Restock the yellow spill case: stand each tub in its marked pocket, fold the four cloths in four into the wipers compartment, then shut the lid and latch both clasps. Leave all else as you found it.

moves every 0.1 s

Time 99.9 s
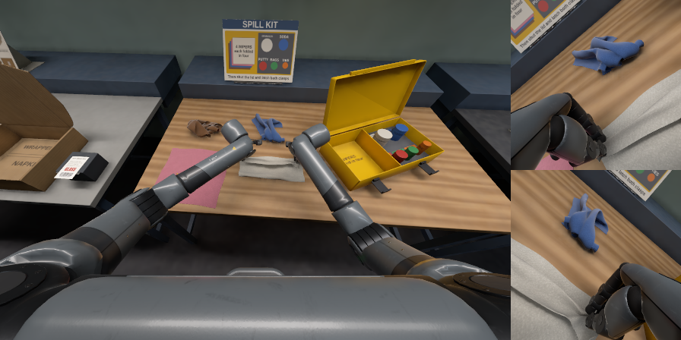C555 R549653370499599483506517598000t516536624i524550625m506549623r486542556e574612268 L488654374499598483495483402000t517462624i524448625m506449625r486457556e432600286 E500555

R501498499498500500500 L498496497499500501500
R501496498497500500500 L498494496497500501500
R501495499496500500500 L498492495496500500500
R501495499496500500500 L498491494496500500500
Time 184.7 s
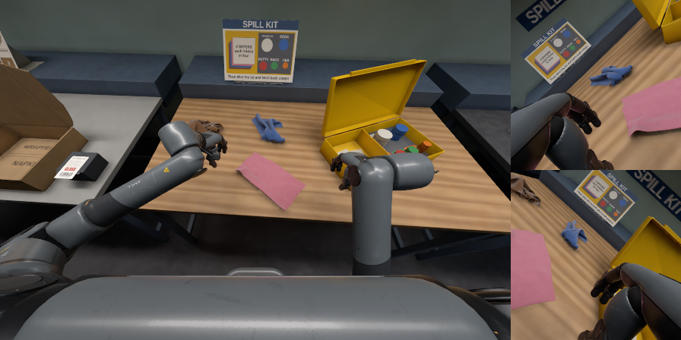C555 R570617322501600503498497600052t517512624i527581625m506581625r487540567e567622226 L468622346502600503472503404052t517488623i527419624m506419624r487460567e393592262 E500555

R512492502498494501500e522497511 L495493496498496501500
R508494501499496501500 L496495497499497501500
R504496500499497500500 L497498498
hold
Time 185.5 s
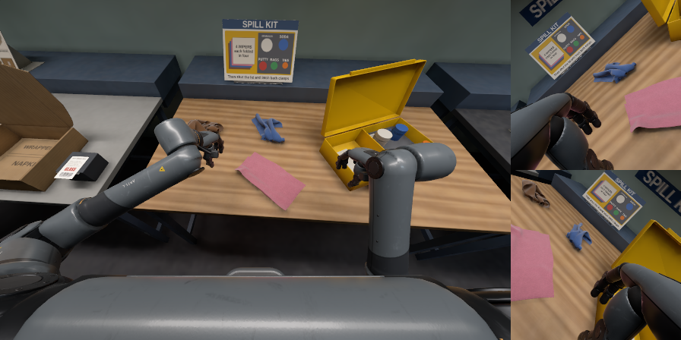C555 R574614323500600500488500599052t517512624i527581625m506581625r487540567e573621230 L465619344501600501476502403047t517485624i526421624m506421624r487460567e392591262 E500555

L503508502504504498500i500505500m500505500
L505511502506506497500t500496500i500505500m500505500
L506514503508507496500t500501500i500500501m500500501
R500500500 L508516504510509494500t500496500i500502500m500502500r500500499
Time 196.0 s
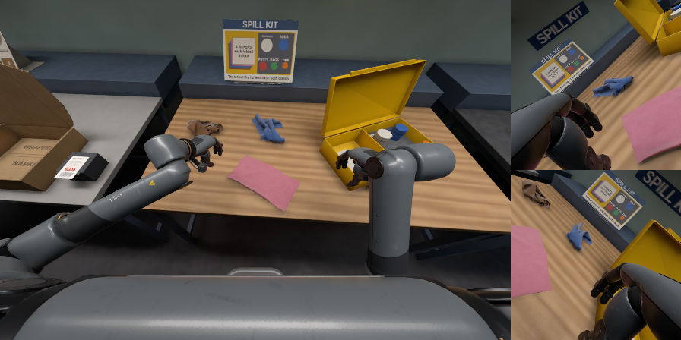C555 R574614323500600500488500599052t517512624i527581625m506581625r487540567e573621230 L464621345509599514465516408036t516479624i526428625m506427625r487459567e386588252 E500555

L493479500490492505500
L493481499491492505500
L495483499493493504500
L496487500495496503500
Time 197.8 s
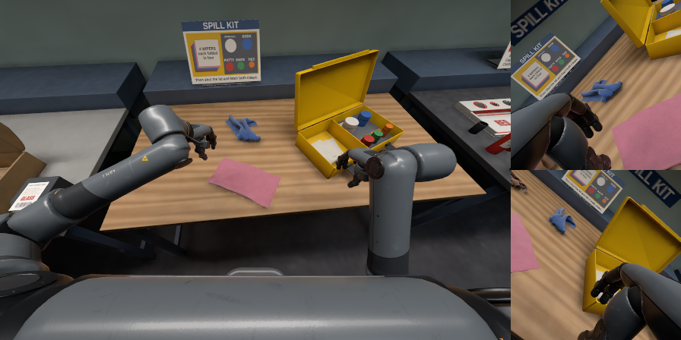C555 R575614323500600500488500599052t517512624i527581625m506581625r487540567e573621232 L461611345500600500477500403036t516479624i526428625m506427625r487459567e386583260 E500555

B500500437
L501500500 B500500432
R501500500 B500500428
B500500425
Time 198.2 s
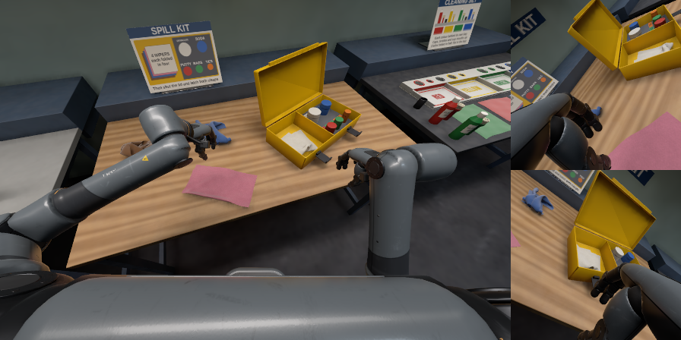C555 R575614323500600500488500599052t517512624i527581625m506581625r487540567e573621232 L461611345500600500477500403036t516479624i526428625m506427625r487459567e386583260 E500555

R500500500500501500500 B500500421
B500500418
R500500499 B500500416
B500500416
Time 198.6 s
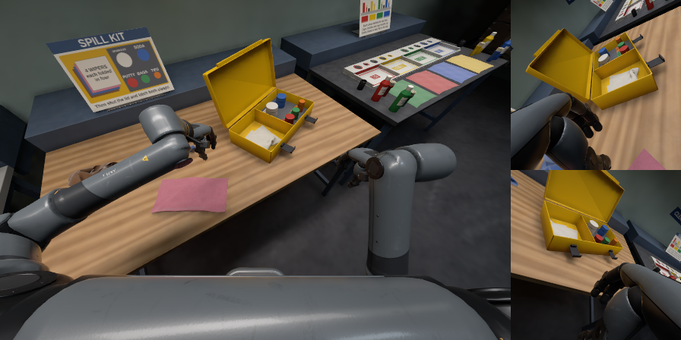C555 R575614323500600500489500599052t517512624i527581625m506581625r487540567e573621230 L461611345500600500477500403036t516479624i526428625m506427625r487459567e387583263 E500555

B500500415
B500500416
B500500418
B500500420
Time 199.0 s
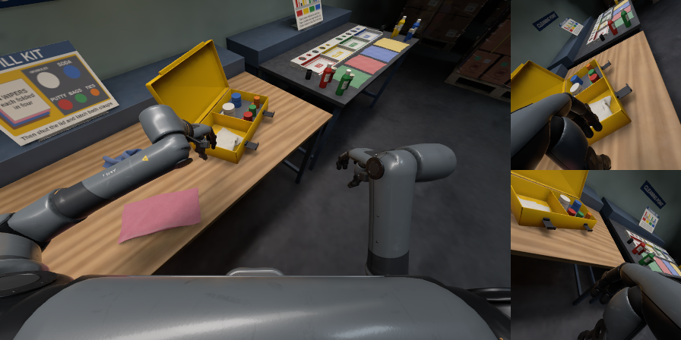C555 R575614323500600500489500599052t517512624i527581625m506581625r487540567e573621230 L461611345500600500477500403036t516479624i526428625m506427625r487459567e387583263 E500555

B500500422
B500500426
B500500431
B500500436
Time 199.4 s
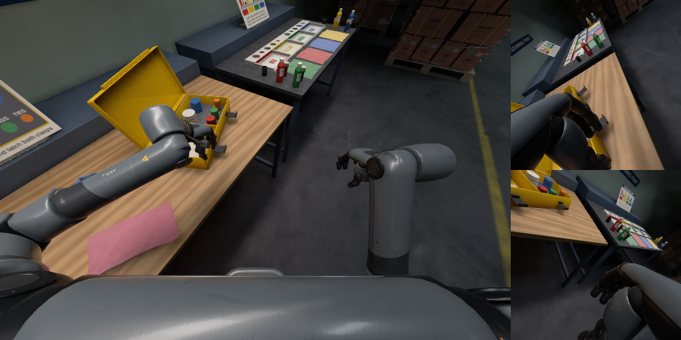C555 R575614323500600500489500599052t517512624i527581625m506581625r487540567e573621232 L461611345500600500477500403036t516479624i526428625m506427625r487459567e386583260 E500555

B500500442
B500500449
B500500455
R499500501 B500500462
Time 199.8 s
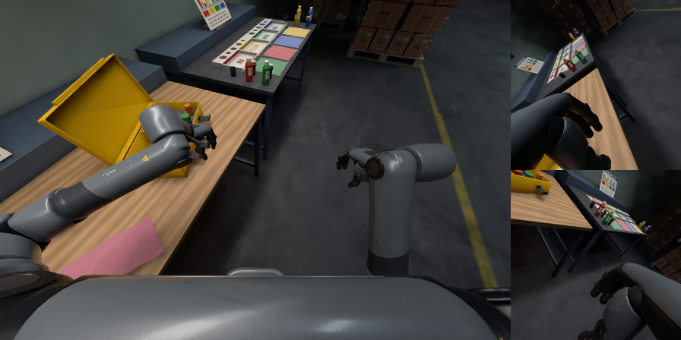C555 R575614323500600500489500599052t517512624i527581625m506581625r487540567e573621231 L461611345500600500477500403036t516479624i526428625m506427625r487459567e386583261 E500555

B500500469
L499500500 B500500478
R499499500500499500500 B500500485
L498500499 B500500493
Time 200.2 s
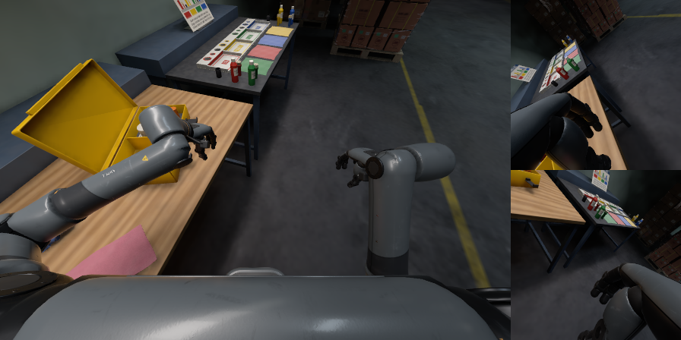C555 R574614323500600500488500599052t517512624i527581625m506581625r487540567e573621231 L460611345500600500477500403036t516479624i526428625m506427625r487459567e387583263 E500555

B504500498
B515500501
B529500501
B542500501
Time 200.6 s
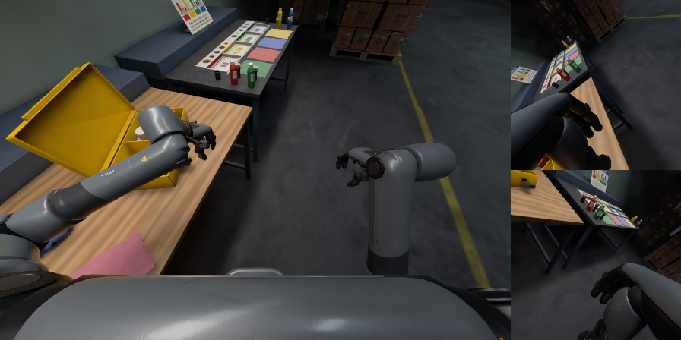C555 R574613324500600501488499599052t517512624i527581625m506581625r487540567e573621230 L460611345500600501477501403036t516479624i526428625m506427625r487459567e387583262 E500555

B552500500
B559500500
L500500501 B562500500
B561500500
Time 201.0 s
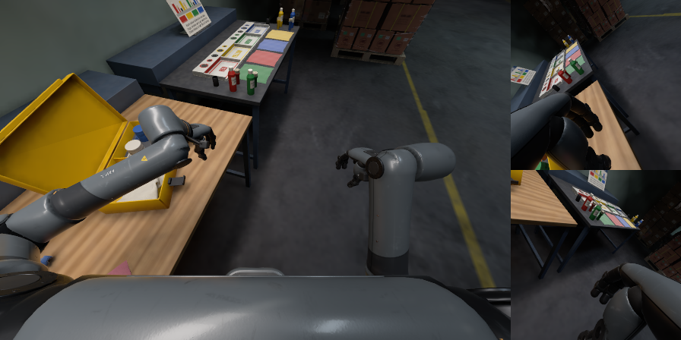C555 R574614323500600500488500599052t517512624i527581625m506581625r487540567e573621227 L460611344500600500477500403036t516479624i526428625m506427625r487459567e387583259 E500555

B557500500
B549500500
B538500500
B526500500
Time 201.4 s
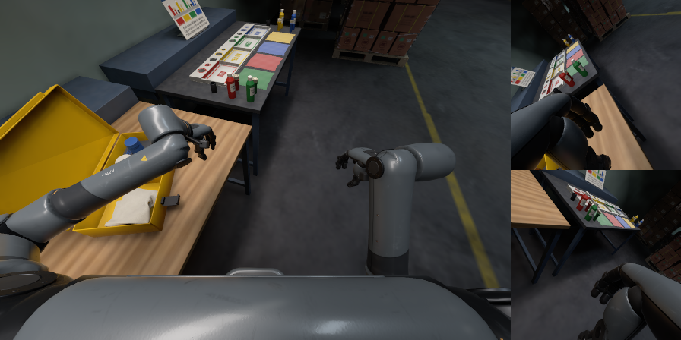C556 R574614323500600499488501599052t517512624i527581625m506581625r487540567e573621229 L460612344500600500477500403036t516479624i526428625m506427625r487459567e387582261 E500555

B512500501
B503500503
B499500509
B500500517
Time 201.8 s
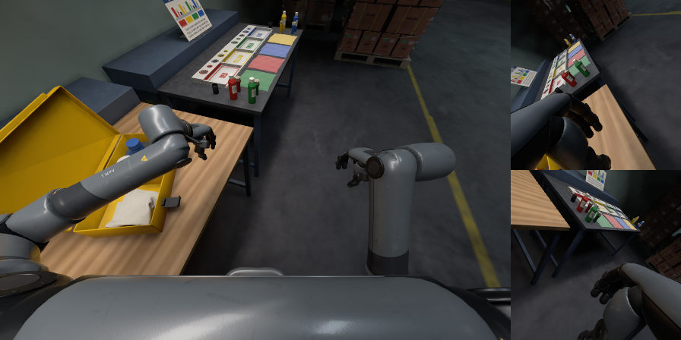C555 R574614323500600500488500599052t517512624i527581625m506581625r487540567e573621231 L460611345500600500477500403036t516479624i526428625m506427625r487459567e387583264 E500555

B500500526
R498501503 B500500533
B500500540
L499499498 B500500546
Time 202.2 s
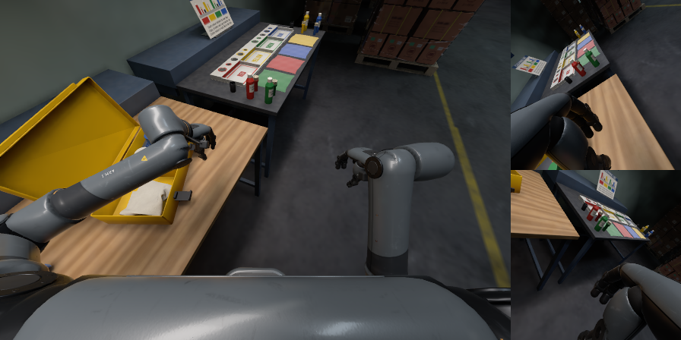C555 R574614323500600500488500599052t517512624i527581625m506581625r487540567e574621229 L460611344500600500477500403036t516479624i526428625m506427625r487459567e388583264 E500555

B500500552
L499500500 B500500558
B500500564
B500500569
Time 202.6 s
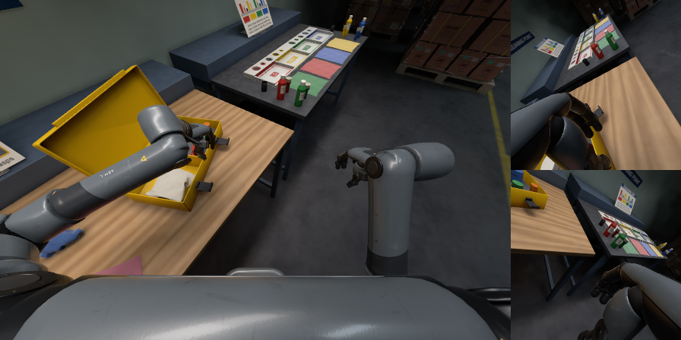C555 R574614323500600500488500599052t517512624i527581625m506581625r487540567e574621229 L460611344500600500477500403036t516479624i526428625m506427625r487459567e388582265 E500555

L499500499 B500500573
B500500577
R499500500 B500500580
B500500582
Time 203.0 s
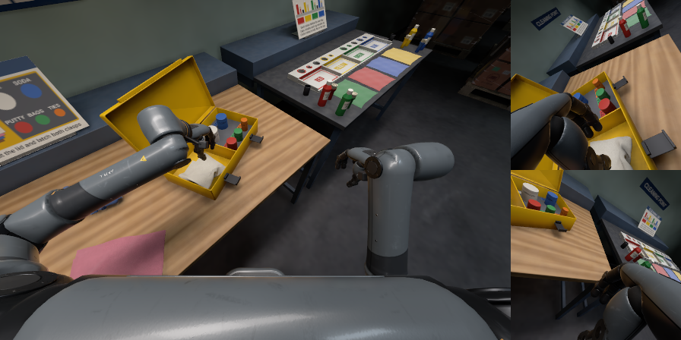C555 R574614323500600500488500599052t517512624i527581625m506581625r487540567e574621228 L460611344500600500477500403036t516479624i526428625m506427625r487459567e388582266 E500555

B500500584
B500500585
B500500585
B500500584
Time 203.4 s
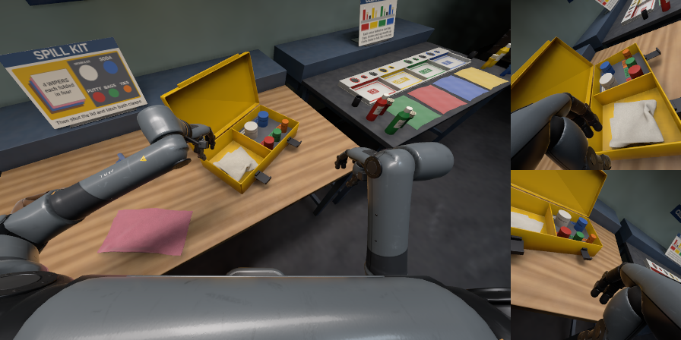C555 R574614323500600500488500599052t517512624i527581625m506581625r487540567e574621228 L460611344500600500477500403036t516479624i526428625m506427625r487459567e388582266 E500555

B500500584
B500500581
B500500579
B500500575
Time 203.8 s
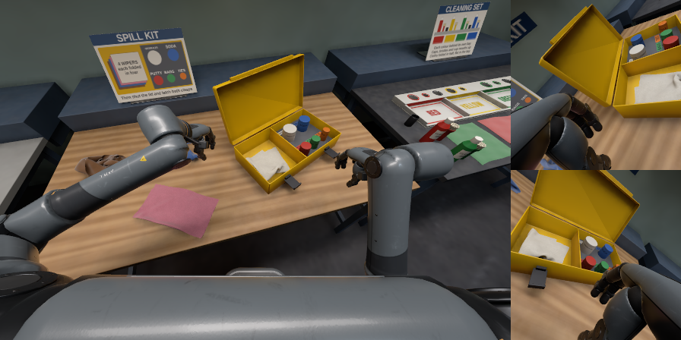C555 R574614323500600500488500599052t517512624i527581625m506581625r487540567e574621229 L460611344500600500477500403036t516479624i526428625m506427625r487459567e388582265 E500555

B500500571
B500500566
B500500561
B500500555
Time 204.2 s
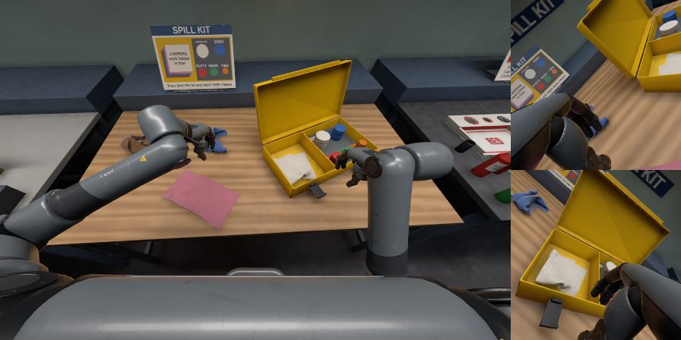C555 R574614323500600500488500599052t517512624i527581625m506581625r487540567e574621229 L460611344500600500477500403036t516479624i526428625m506427625r487459567e388582265 E500555

R501499499 B500500549
L501500500 B500500542
B500500536
B500500528
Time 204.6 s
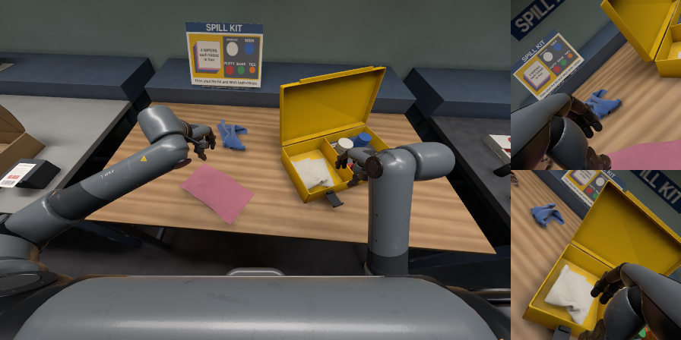C555 R574614323500600500488500599052t517512624i527581625m506581625r487540567e574621230 L460611344500600500477500403036t516479624i526428625m506427625r487459567e387583264 E500555

R501501500 L501499500 B500500521
B500500513
R501500499 L501500500
L501500500
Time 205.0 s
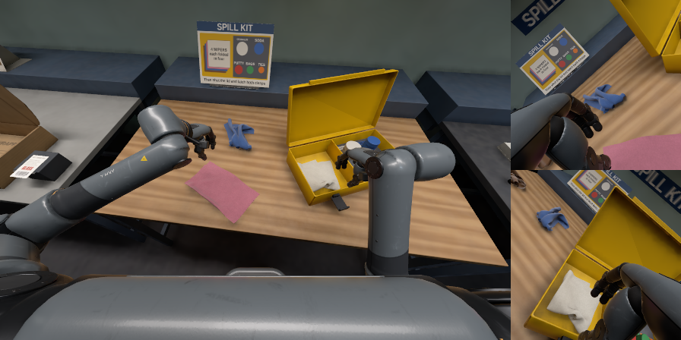C555 R574614323500600500488500599052t517512624i527581625m506581625r487540567e574621230 L460611344500600500477500403036t516479624i526428625m506427625r487459567e387583262 E500555

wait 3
R500500500
L500500500
hold
hold
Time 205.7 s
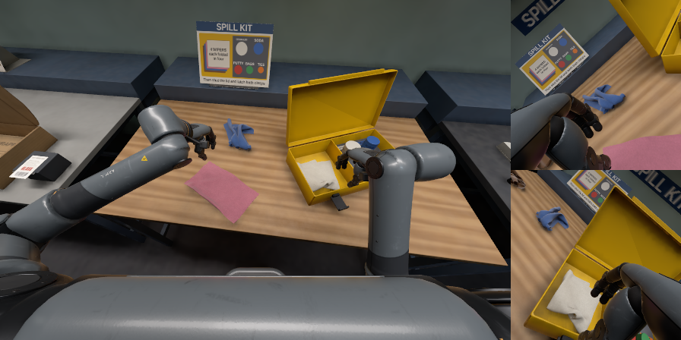C555 R574614323500600500488500599052t517512624i527581625m506581625r487540567e573621230 L460611344500600500477500403036t516479624i526428625m506427625r487459567e387583263 E500555

R500503504500499500500t500502500i500499500m500499500
R501506508500498500500t500507500i500497500m500497500r500500499
R501511513501497500500t500503500i500498500m500498500r500500501
R502515518501496500500t500505500i500498500m500497500r500500499
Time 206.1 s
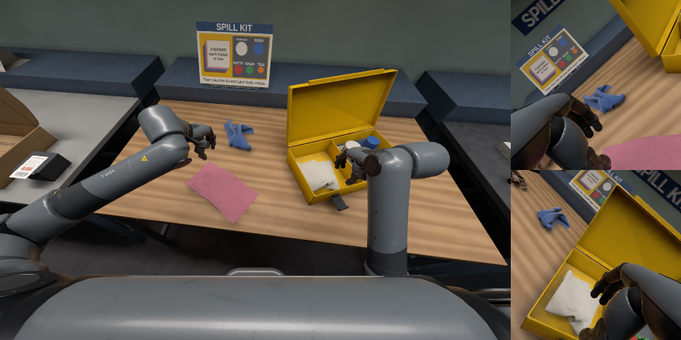C555 R575617326500600500485500599046t517516624i526579625m506579625r487540566e574621232 L460611344500600500477500403036t516479624i526428625m506427625r487459567e387583263 E500555

R503519524501494500500t500499500m500499500r500500501
R503523529502493500500
R503527531502493500500m500501500
R503530530502493501500
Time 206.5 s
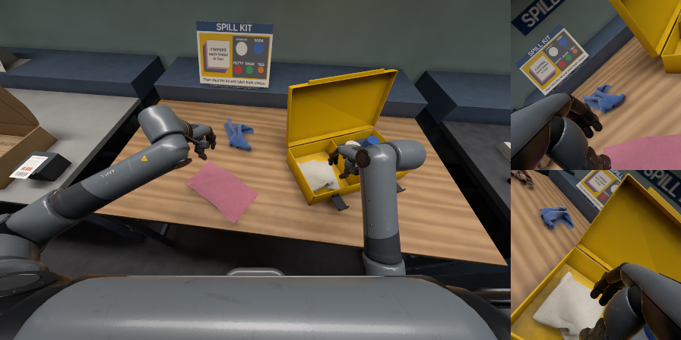C555 R576626338500600502476498597046t517516624i526578625m506578625r487540567e576620237 L460611344500600500477500403036t516479624i526428625m506427625r487459567e387583263 E500555

R502532522502495500500
R502531513502497500500
R501528505
R500526501
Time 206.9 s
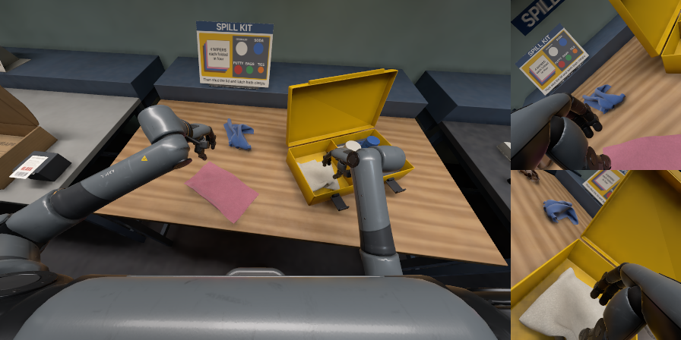C555 R577639345499600503471497596046t517516624i526578625m506578625r487540567e576620238 L460611344500600500477500403036t516479624i526428625m506427625r487459567e387583263 E500555

R499524499
R499523499
R500520500
R501515500
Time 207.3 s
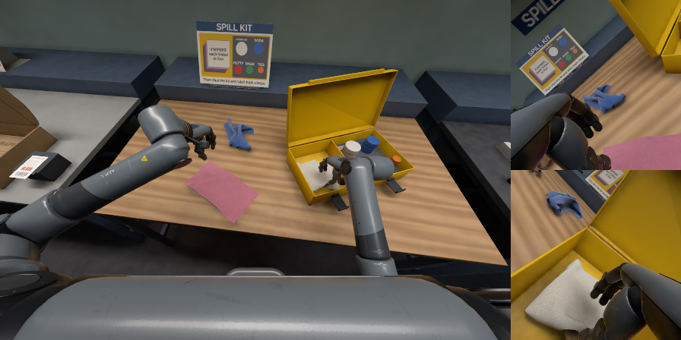C555 R576649345499600503471496596046t517516624i526578625m506578625r487540567e575621235 L460611344500600500477500403036t516479624i526428625m506427625r487459567e387583263 E500555

R500511500
R500509500
R500508499
R500507499e495501500
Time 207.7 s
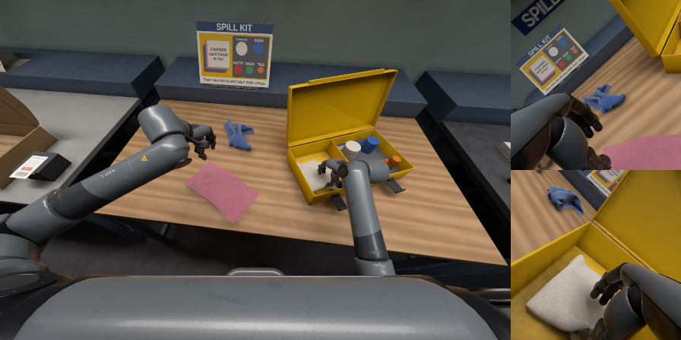C555 R576653345499600504471496596046t517516624i526578625m506578625r487540567e574621234 L460611344500600500477500403036t516479624i526428625m506427625r487459567e387583263 E500555

R500507500
R500507500
R500508500
R500508500
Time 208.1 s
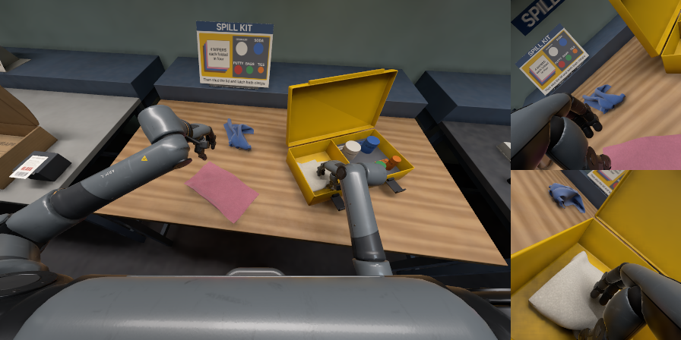C555 R576657345499600504471496596046t517515624i526578625m506578625r487540567e573621234 L460611344500600500477500403036t516479624i526428625m506427625r487459567e387583263 E500555

R500507500
R500506500
R500504500
hold
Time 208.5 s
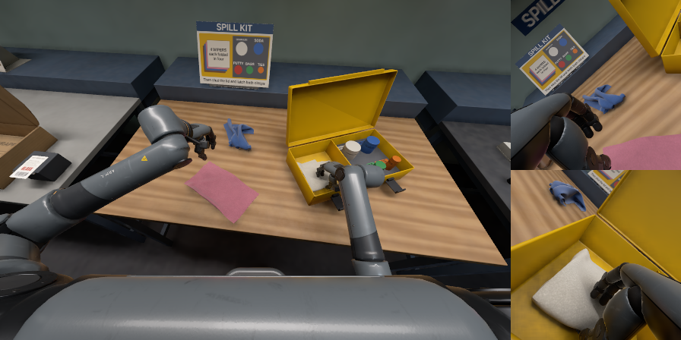C555 R576659345499600504471496596046t517515624i526578625m506578624r487540567e573621234 L460611345500600500477500403036t516479624i526428625m506427625r487459567e387583263 E500555

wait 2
Rt500505500i500495500m500495500
hold
Rt500505500i500495500m500495500
Rt500505500i500495500m500495500
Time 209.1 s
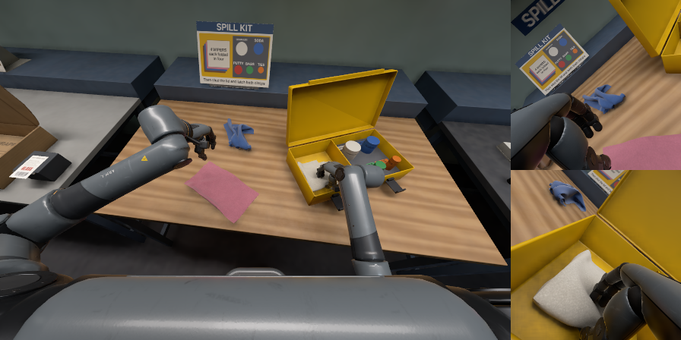C555 R576659345499600504471496596039t517518624i526573625m506574624r487540567e573621234 L460611344500600500477500403036t516479624i526428625m506427625r487459567e387583263 E500555

Ri500495500m500495500
Rt500505500i500495500m500495500
Rt500505500i500495500m500495500
Rt500505500i500495500m500495500
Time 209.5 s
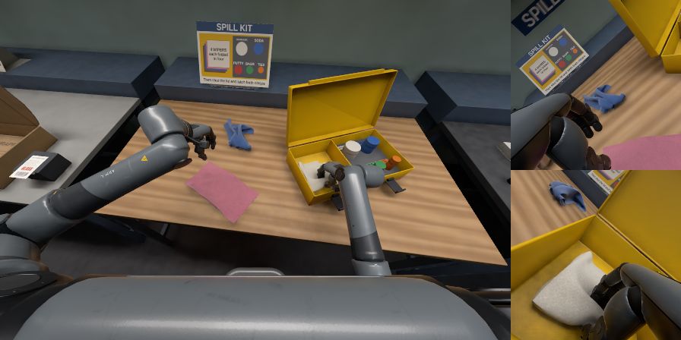C555 R576659345499600504471496596030t516522624i525568625m506570624r487540567e573621234 L460611344500600500477500403036t516479624i526428625m506427625r487459567e387583263 E500555

Rt500506500i499495500m500495500
Rt500506500i499494500m500495500
Rt500506500i499494500m500495500
Rt501507499i499493499m500495500
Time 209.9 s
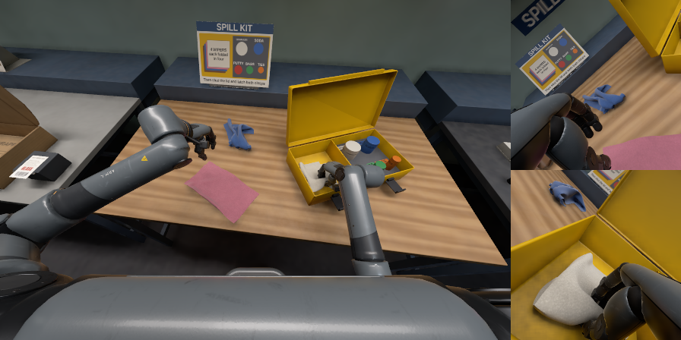C555 R576659345499600504471496596020t516527624i525562625m506564625r487540567e573621234 L460611344500600500477500403036t516479624i526428625m506427625r487459567e387583263 E500555

Rt501507499i499493499m500495500
Rt500507500i499494500m500495500
Rt500505500i500495500m500495500
Rt500506500i499493500m500495500
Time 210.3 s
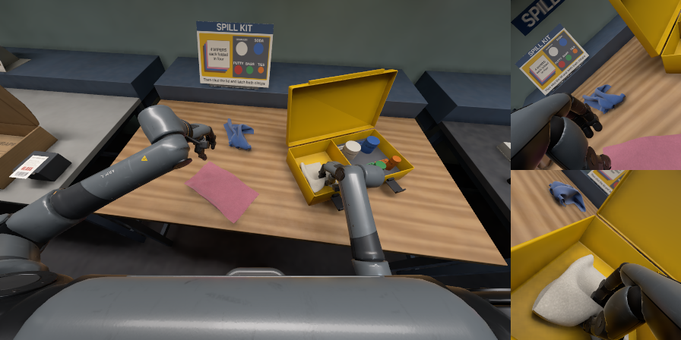C555 R576659345499600504471496596011t516531625i524557625m506559625r487540567e573621234 L460611344500600500477500403036t516479624i526428625m506427625r487459567e387583263 E500555

Rt500505499i499492499m500494500
Rt500504499i500497499m500494500
Ri500499499m500494500
Rt501504499i500500499m500493499
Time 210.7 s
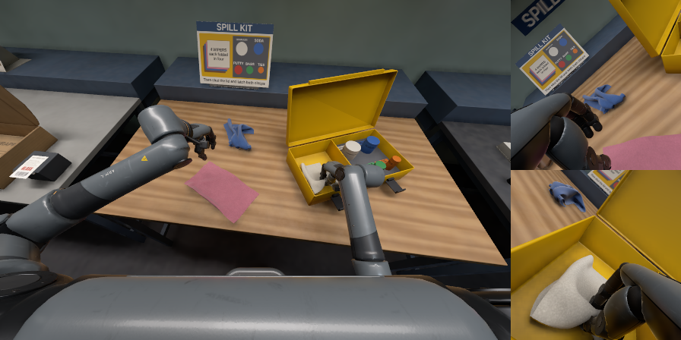C555 R576658346499600504471495596006t516531625i524552625m506554626r487540567e573621234 L460611344500600500477500403036t516479624i526428625m506427625r487459567e387583263 E500555

Rt501506499i500498499m500498499
Rt501511498i499493498m500497498r500500499
Rt502515496i499492497m500495497r500500497
Rt502516495
